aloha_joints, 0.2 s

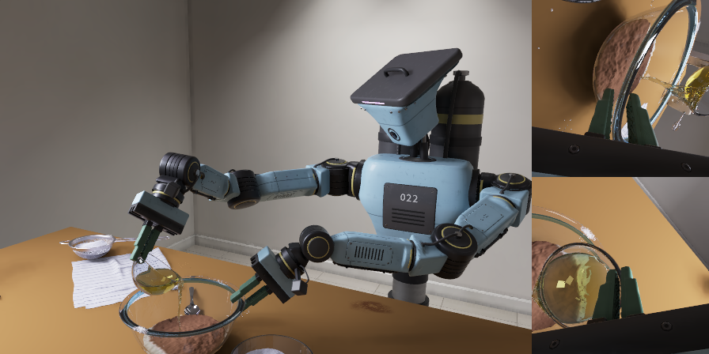R joints 85 40 -54 54 -120 73 -50, 699 -416 223, 65 -1 -76, 64 -54 55, 4. L joints 74 -15 -70 51 -123 46 -82, 569 -258 106, 44 -66 -61, 35 -51 79, 17. Torso joints 285. Camera 1324 209 563, -86 -46 -20, -47 88 0
[1.285, -0.264, -1.228, 0.893, -2.150, 0.800, -1.439, 0.16, 1.477, 0.693, -0.944, 0.944, -2.097, 1.272, -0.865, 0.04, 0.285]

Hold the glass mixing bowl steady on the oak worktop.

[1.279, -0.257, -1.229, 0.903, -2.167, 0.788, -1.420, 0.00, 1.441, 0.730, -0.948, 1.053, -2.122, 1.211, -0.875, 0.00, 0.285]
